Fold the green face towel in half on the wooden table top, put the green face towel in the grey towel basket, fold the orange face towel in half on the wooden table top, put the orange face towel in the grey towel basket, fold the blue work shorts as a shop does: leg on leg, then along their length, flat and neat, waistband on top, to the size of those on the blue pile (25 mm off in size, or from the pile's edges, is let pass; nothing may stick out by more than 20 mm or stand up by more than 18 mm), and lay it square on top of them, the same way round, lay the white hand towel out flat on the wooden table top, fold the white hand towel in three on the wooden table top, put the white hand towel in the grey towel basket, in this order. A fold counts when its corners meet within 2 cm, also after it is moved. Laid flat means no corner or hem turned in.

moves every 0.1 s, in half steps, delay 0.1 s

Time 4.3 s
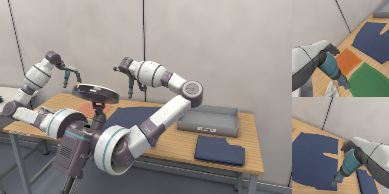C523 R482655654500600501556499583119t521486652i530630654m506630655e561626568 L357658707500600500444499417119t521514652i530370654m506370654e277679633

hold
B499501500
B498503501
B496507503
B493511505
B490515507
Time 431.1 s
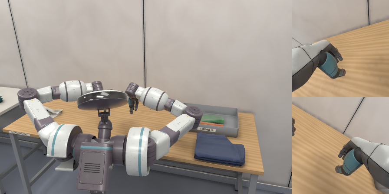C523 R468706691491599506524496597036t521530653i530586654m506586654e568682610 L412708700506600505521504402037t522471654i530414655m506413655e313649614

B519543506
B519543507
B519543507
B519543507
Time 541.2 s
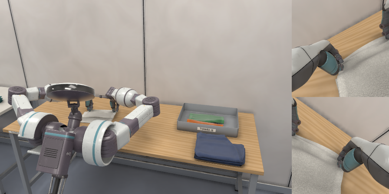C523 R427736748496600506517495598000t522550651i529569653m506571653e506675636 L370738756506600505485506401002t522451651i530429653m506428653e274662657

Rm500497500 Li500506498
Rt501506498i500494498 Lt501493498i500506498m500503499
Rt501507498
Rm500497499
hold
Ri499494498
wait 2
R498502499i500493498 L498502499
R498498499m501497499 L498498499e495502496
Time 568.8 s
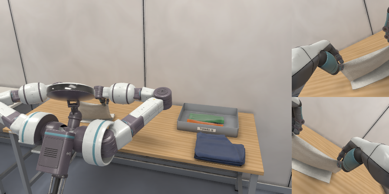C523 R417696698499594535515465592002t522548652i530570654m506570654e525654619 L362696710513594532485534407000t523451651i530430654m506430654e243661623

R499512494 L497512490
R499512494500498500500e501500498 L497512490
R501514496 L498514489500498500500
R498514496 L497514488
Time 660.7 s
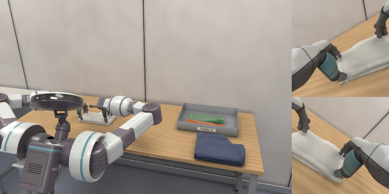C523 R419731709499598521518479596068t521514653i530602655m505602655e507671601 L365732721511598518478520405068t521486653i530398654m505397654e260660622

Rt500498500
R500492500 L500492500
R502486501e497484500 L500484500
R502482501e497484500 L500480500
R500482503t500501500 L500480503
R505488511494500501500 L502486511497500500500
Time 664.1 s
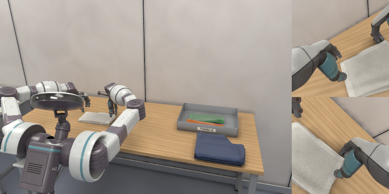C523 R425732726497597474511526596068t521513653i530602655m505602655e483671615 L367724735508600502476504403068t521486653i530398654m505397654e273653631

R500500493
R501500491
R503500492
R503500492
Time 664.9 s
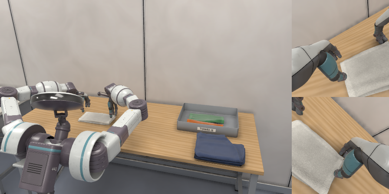C523 R426732723497597474511526596068t521513653i530602655m505602655e486670613 L367723735508600502476504403068t521486653i530398654m505397654e273653630

hold
hold
R502498501
R503496502
R502496504
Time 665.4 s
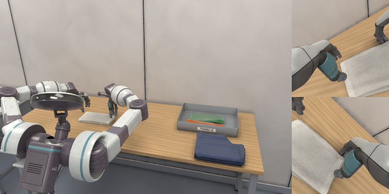C523 R426732723497597474511526596068t521513653i530602655m505602655e487670613 L367724735508600502477504403068t521486653i530398654m505397654e273653630

R502494504
R500490503506502499500
R497482500510504500500
R496480499513506502500
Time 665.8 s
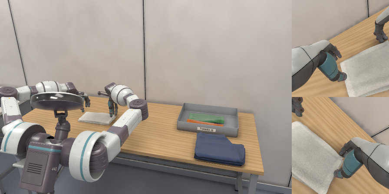C523 R426730723497597476512524596068t521513653i530602655m505602655e487670613 L367724735508600502476504403068t521486653i530398654m505397654e273653630

R496480499513506502500
R495484496513506499500
R493486492513504499500e522484487
R493488490514504501500e521480488
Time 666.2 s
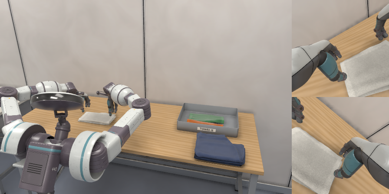C523 R425727723496599486516515598068t521513653i530602655m505602655e491668611 L367723735508600502476504403068t521486653i530398654m505397654e273653630

R495488489516506499500e521484488
R493488490516506499500
R494492488514504501500
R493488490514504501500
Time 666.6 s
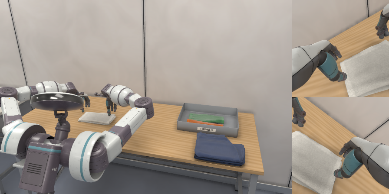C523 R424724721496600497520504598068t521513653i530602655m505602655e495665608 L367724735508600502477504403068t521486653i530398654m505397654e273653631

R493490490513504499500
R495492494
hold
R500502500500500500500
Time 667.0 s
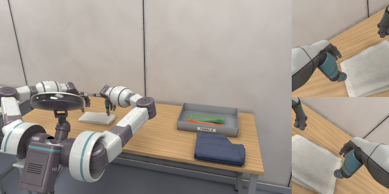C523 R423722720496600505522496598068t521513653i530602655m505602655e499664606 L367723735508600502477504403068t521486653i530398654m505397654e273653630

R500502500
hold
hold
hold
hold
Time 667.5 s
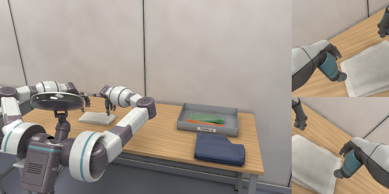C523 R423722720496600505522496597068t521513653i530602655m505602655e499664606 L367723735508600502476504403068t521486653i530398654m505397654e273653630

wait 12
R499502487506502499500 L497502488504502498500
R500504473510502497500 L490506476510502497500
R499506464511502498500 L488506466512502497500
R499504464511502498500e525494483 L489504467512502497500
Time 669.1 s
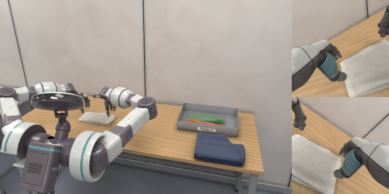C523 R423723718497600508523493597068t521513653i530602655m505602655e501664605 L366724733508600505476507403068t521486653i530398654m505397654e270653629

R500506466512502497500 L488508469511500498500
R499506467511502495500 L490510470510500497500
R500506466510502497500 L490508470511502495500
R499506467510502497500 L490508470511502495500
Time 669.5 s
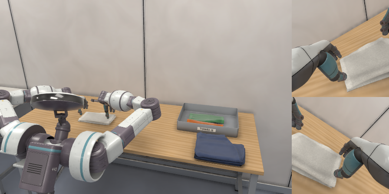C523 R423724711499599517524484596068t521513653i530602655m505602655e506663601 L364725727510599514476516404068t521486653i530398654m505397654e262655623

R498512479 L493514480
R499520492 L499520492
R500526500e499506502 L500526500
R500526500 L499528502
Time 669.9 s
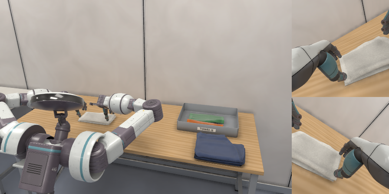C523 R423726706500598522524479595068t521513653i530602655m505602655e509665600 L363728722513597519475521405068t521486653i530398654m505397654e258658620

R498518499 L500520500
R498516499 L498514499502500501500
R500514500 L500512500
R502514501 L500512500
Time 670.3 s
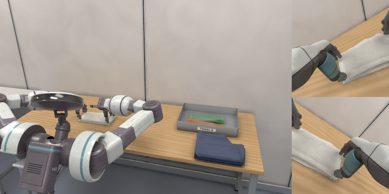C523 R423730706500598521525480595068t521513653i530602655m505602655e508667600 L363732723512597519475521406068t521486653i530398654m505397654e258660621

L500508500
R500504500
L500502500
R500500500 L500500500
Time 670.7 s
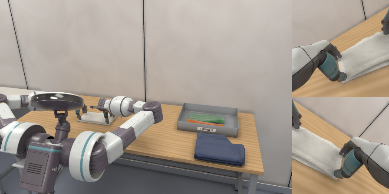C523 R423732706500598521525480595068t521514653i530602655m505602655e508668600 L362734723512597519475521406068t521486653i530398654m505397654e258660621

R502490501 L502492501
R502480501 L500480500
R499472502e498482499 L500472500e498494496
R498472503e497480500 L500472503e497498500
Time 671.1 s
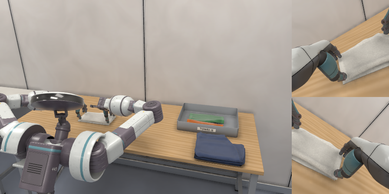C523 R423730707500598521524480595068t521514653i530602655m505602655e509667600 L363731723512597519475521406068t521486653i530398654m505397654e258659621

R498478513496502502500e492486504 L505482514494500501500
R500490524490502503500e482490511 L511488523490502503500
R501494533488502503500 L512492528488502503500
R499492532490502503500 L513492529488502503500
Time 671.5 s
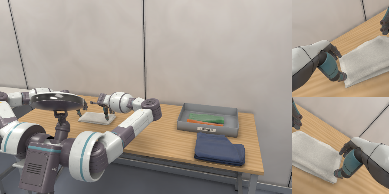C523 R423726710499599517526484595068t521514653i530602655m505602655e507664601 L364727725511598514474517405068t521486653i530398654m505397654e260657622

R497494528490502503500 L510494527488500503500
R499492529489500502500 L513490527490500503500
R499492532488500503500 L513490527490500503500
R497492528489502505500 L511490525490502503500
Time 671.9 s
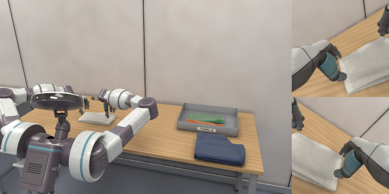C523 R422724716497600508526493596068t521514653i530602655m505602655e502664604 L366726731509599506473508404068t521486653i530398654m505397654e267654627

R500496517 L508494516493502502500
hold
R500498500
hold
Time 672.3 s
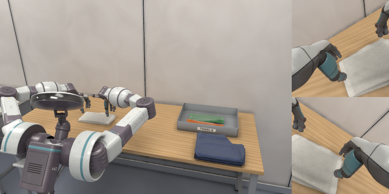C523 R422724718496600505527497596068t521514653i530602655m505602655e498664607 L367725734507600502472504404068t521486653i530398654m505397654e272652630

hold
hold
hold
hold
hold
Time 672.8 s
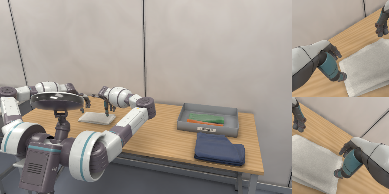C523 R422723718496600505528496596068t521514653i530602655m505602655e498664607 L367725733507600502473504404068t521486653i530398654m505397654e272652630

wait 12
R500510500498500499500 L500510500m500501500
R500520500e495500504 L499520502499500502500t500499500m501500500
R499526502498500499500t500501500i500499500 L499526502i500501500m500501500
R499524502498500499500m500499500 L502524501499500502500
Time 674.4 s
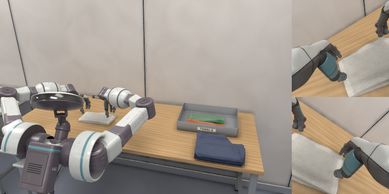C523 R422726718496600504528497596068t521514653i530602655m505602655e498664607 L367728734507600501472503404068t521486653i530398654m506398654e272653630

R499524502t500503500i500498500 L502524501499500502500m500501500
R500522500498500499500t500501500i500499500 L500522500
R500518500 L499520502499500502500
R498514499 L499514502
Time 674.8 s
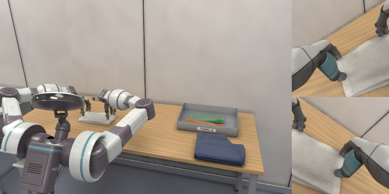C523 R422731719497600503528498596065t521515653i530601655m505601655e497666608 L367732734506600501472502404067t521486653i530398654m506399654e273654631

R498512499 L500512500
R500512500 L500510500
R500512500 L500512500
R500510500 L500512500
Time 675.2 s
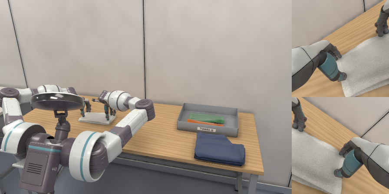C523 R422733719497600503528498596065t521515653i530601655m505601655e497668608 L367735734506600500472502404067t521486653i530398654m506399654e274655632

R500508500
Rt500499500
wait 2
R498504499t500501500i500499500m500499500 L498504499t500499500
R500504497t500507500i500495500m500497500 L498504496t501493500i500505500m500502500
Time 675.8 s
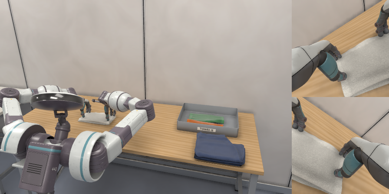C523 R422734719497600503528498596065t521515653i530601655m505601654e497669608 L367736734505600500472502404066t521485653i530399654m506399654e274655632

R499504494t501514498i500491499m500495499 L498502496t501485499i500510499m500505499
R499504494t501520498i500487499m500493499 L498502496t501480498i500513499m500507499
R498504496t501518497i500488498m500492499 L498504496t501482497i500512499m500508499
R500504497t501514498i500489499m500492500 L498504496t501486498i500510499m500508500
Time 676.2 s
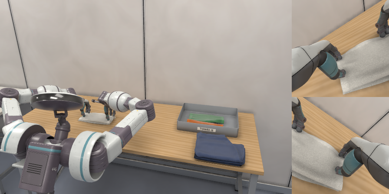C523 R421734717497600503527498596043t522530652i530591654m506595654e497669608 L367736732505600500472502404044t522470652i530409654m506404653e273655632

R500502497m500493500 L500502497i500508499m500507500
R501502496t500502500i500496500 L498502496t500496500m500505500
R501502496t499499501i500499500m500497500 L499502494t499500500i500502500m500504500
R501502496t499497501 Lt499502501
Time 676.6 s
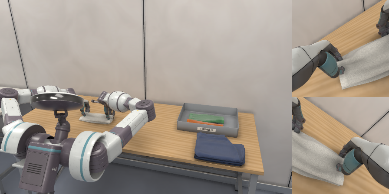C523 R421734717497600503527498596027t523538651i530583653m506588653e498669607 L367736732506600500472502404027t523462651i530417653m506412653e272655631

R498502496t499496502i500501501e501492498 L500502497t499504501i500499501m500501501
R498502496t499492502i500503501m500500501 L498502496t499508502i500496502m500499501
R499502494i500503501m500500501 L498502496t499508502m500500501
R499504494t499496501i500501501 L499504494t499505502i500498501
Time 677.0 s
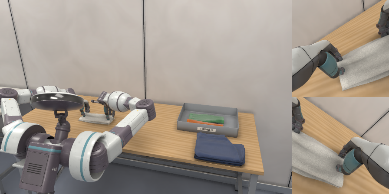C523 R421734716497600503528498596032t522534653i530585654m506587654e498667607 L366736731506600500472502404032t522466652i530415654m506413654e272655631

R498504496t500499500i500501500 L499504494t500500501i500501500
R498504496t500506499i500497499m500498499 L499504494t501493499i500505499m500503499
R499504494t501512498i500492498m500496499 L498504496t501486497i500510498m500505499
Rt502518496i500488497m500494498 L498504496t502482495i499512497m500507498
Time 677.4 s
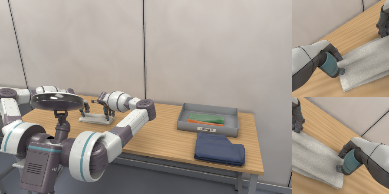C523 R420734714497600503528498596031t521534652i530585654m506587654e498667607 L366736729506600500472502404029t521465653i530417654m506414654e271655630

R500504497 L498502496i499510498
R500504497t501512497i500492499m500495499 L500502497t501489497i500508498m500505499
R499502494i499493499 L498502496
Rt500509497m500496499 L498502496t501491498i500508498m500504499
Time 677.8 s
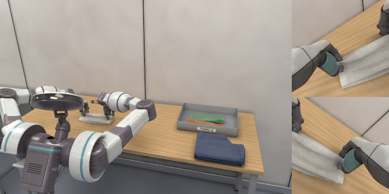C523 R420734714497600503528498596016t523544651i530579653m506582653e499668607 L366736729506600501472502404013t522455650i530423653m506419653e270655630

R498502496t500510497i499492498m500495499 L498502496m500504499
R498504496t501511497 L499502494t501491497i499509498m500505499
Ri500491498 Lt501490497
Rm501495500 Li500510497m500505499
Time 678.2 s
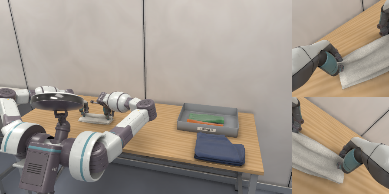C523 R420734713497600503528498596014t522545651i529578654m505580653e499667606 L365736728506600501472502404011t523454651i530424654m506420653e270655629

Rm501495499
Rt501512496i500490497 Lt501489497m500505499
R501502498m500495498
Li500510497
R500502500m500495499 L500500500t501488496
Lm500505498
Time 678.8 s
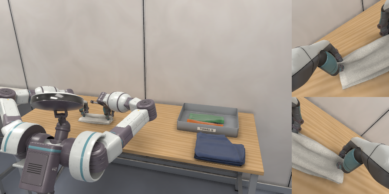C523 R420734713497600503528498596013t523545651i530577654m506579653e499667606 L365736728506600500472502404010t523454651i530424654m506422654e269655629

R500502500 Li499510497
hold
hold
R500500500
L499500502i500510497
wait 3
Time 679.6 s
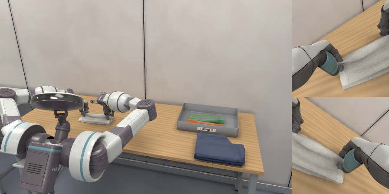C523 R420734713497600503528498596013t523545651i530577654m506579654e499667606 L365735728506600500472502404009t522454651i530425654m506423653e269655629

R500500500 L500500500m500505499
R500498500t501514495i500489497m500495498 L500498500t501486495i500511496
Rt501515495 L500496500t501485495
R500496500 L500496500i499512496m501505498
R500492500i499489496 L501492498
R500488497m500494498 L500488497t501485495
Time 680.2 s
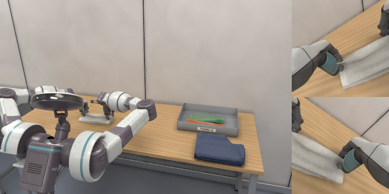C523 R420733713497600503528498596012t523545651i530577654m506578654e499667606 L365735728506600500472502404009t522454651i530425654m506423654e269654629

R500484497t501515495 L498484496m500505498
R500484497i500489497 L498484496i500512496
R500484497 L498484499e494500495
R500484497 L498484499m500506498
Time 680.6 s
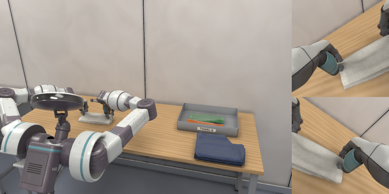C523 R420730712497600503528498596012t522545651i530576654m505578654e500666606 L365732727506600500472502404008t522453652i529425654m506424654e269653628

R498484499t501516495e498484499 L498486499t501484495
R498484499i499489496 L500484497
Ri499488496
R500498497m501494498 Li500513496
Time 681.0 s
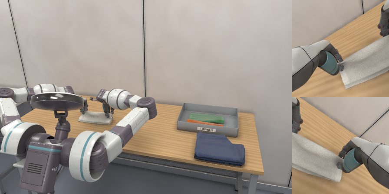C523 R420727712497600503528498596012t522545652i530576654m505578654e500663606 L365729727506600500472502404008t522453652i529425654m506424654e268653627

hold
Lt501484494m500506498
Lt501483494i500513496
R500500500 L500500500
